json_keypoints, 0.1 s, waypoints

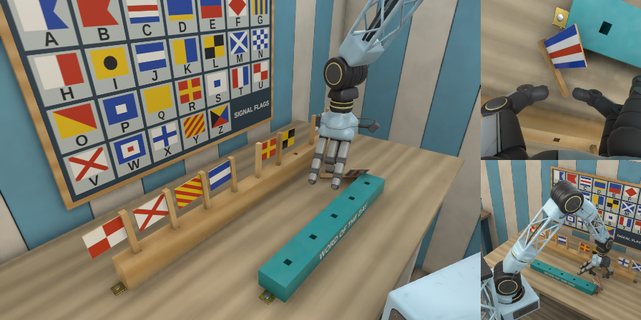R 637 -59 41, 0 1 -100, -64 77 1, 40, tips 0 -33 158, 30 125 157, 0 30 160, -30 125 156. Base. Camera 8 474 476, 83 -31 -46, -37 -93 -4
{"arm": {"points": [637.6, -59.8, 161.3, 656.6, -82.1, 41.2, 618.1, -36.0, 41.5], "thumb": [0.0, -33.1, 157.7], "index": [30.3, 125.0, 156.6], "middle": [0.0, 30.2, 160.0], "ring": [-30.3, 125.0, 156.4]}, "base": [0.0, 0.0, 0.000]}

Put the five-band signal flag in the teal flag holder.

{"arm": {"points": [637.2, -59.7, 135.2, 656.2, -82.0, 15.1, 618.1, -36.4, 15.3], "thumb": [0.0, -32.6, 157.4], "index": [30.3, 123.9, 157.5], "middle": [0.0, 31.7, 160.3], "ring": [-30.3, 125.6, 156.9]}, "base": [-0.8, 0.0, 0.000]}
